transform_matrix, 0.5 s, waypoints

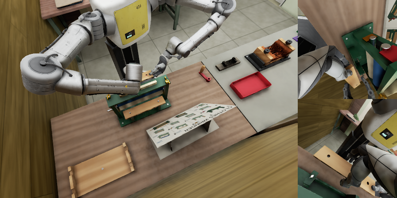R 315 -210 978, 0 1 -100, -95 31 0, 69, tips 12 9 134, 25 94 135, 6 94 135, -11 93 131. L 362 -84 967, -6 -100 0, 0 0 100, 6, tips 17 -39 134, 21 -62 135, 6 -61 135, -11 -58 131. Base. Camera 775 -413 1687, -36 26 -90, 65 75 -5
right matrix: -0.305 -0.952 0.005 0.315 -0.952 0.305 0.008 -0.210 -0.009 -0.002 -1.000 0.978; gripper: 0.069; thumb: 0.012 0.009 0.134; index: 0.025 0.094 0.135; middle: 0.006 0.094 0.135; ring: -0.011 0.093 0.131
left matrix: 0.998 0.000 -0.059 0.362 -0.059 -0.001 -0.998 -0.084 0.000 1.000 -0.001 0.967; gripper: 0.006; thumb: 0.017 -0.039 0.134; index: 0.021 -0.062 0.135; middle: 0.006 -0.061 0.135; ring: -0.011 -0.058 0.131
base: 0.000 0.000 0.000

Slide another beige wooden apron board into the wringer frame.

right matrix: -0.305 -0.952 0.005 0.314 -0.952 0.305 0.008 -0.209 -0.009 -0.002 -1.000 1.018; gripper: 0.067; index: 0.025 0.093 0.135; middle: 0.006 0.093 0.135
left matrix: 0.998 0.001 -0.060 0.362 -0.060 0.002 -0.998 -0.084 -0.001 1.000 0.002 0.967; gripper: 0.000; thumb: 0.023 -0.080 0.113; index: 0.021 -0.039 0.125; middle: 0.006 -0.050 0.129; ring: -0.011 -0.055 0.130
